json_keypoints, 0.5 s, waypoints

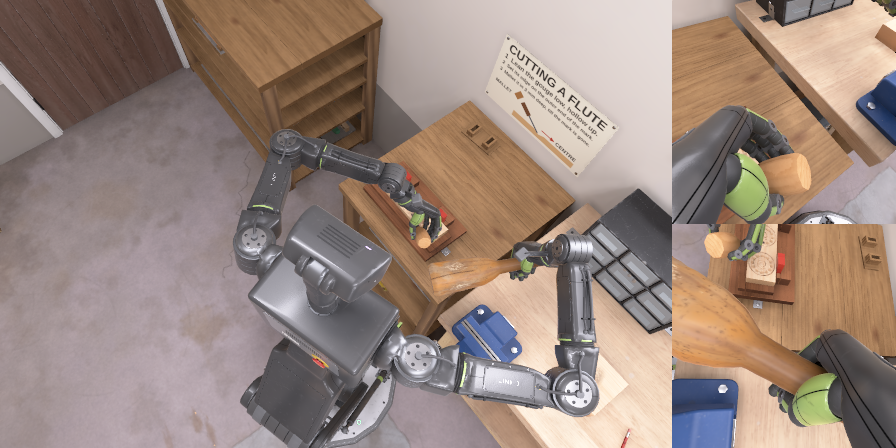R 409 -321 1071, -39 -16 -91, 64 66 -39, 0, tips 14 50 119, 21 47 124, 5 36 118, -13 47 122, -27 48 108. L 399 -68 990, -51 -37 -77, -78 58 24, 28, tips -9 -23 120, 21 -64 124, 5 -69 125, -12 -73 122, -27 -71 109. Base. Camera -173 -203 2278, 33 26 -91, 59 -81 -2
{"right": {"points": [455.9, -302.0, 1180.2, 402.6, -327.4, 1075.3, 415.3, -314.2, 1067.5], "thumb": [14.0, 50.2, 119.3], "index": [21.2, 47.3, 124.1], "middle": [5.2, 36.4, 117.9], "ring": [-12.9, 46.6, 121.7], "little": [-27.2, 47.6, 108.3]}, "left": {"points": [460.3, -23.3, 1083.0, 380.1, -54.0, 995.8, 417.6, -81.9, 984.4], "thumb": [-8.6, -23.3, 120.1], "index": [21.1, -64.0, 124.0], "middle": [4.6, -68.8, 124.8], "ring": [-12.3, -72.8, 121.6], "little": [-27.2, -70.5, 109.0]}, "base": [0.0, 0.0, 0.000]}

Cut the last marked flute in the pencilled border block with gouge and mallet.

{"right": {"points": [456.9, -303.6, 1182.0, 402.1, -327.0, 1077.3, 414.8, -313.6, 1069.6], "thumb": [29.9, 86.0, 92.3], "index": [17.8, 16.9, 104.4], "middle": [5.8, 35.1, 116.5], "little": [-27.0, 48.3, 108.7]}, "left": {"points": [462.1, -25.6, 1085.3, 387.9, -61.0, 996.4, 413.3, -79.9, 988.7], "thumb": [3.9, -56.5, 111.0], "index": [20.9, -51.2, 119.5], "middle": [4.4, -58.7, 121.4], "ring": [-12.3, -68.9, 120.7], "little": [-27.3, -66.1, 108.4]}}
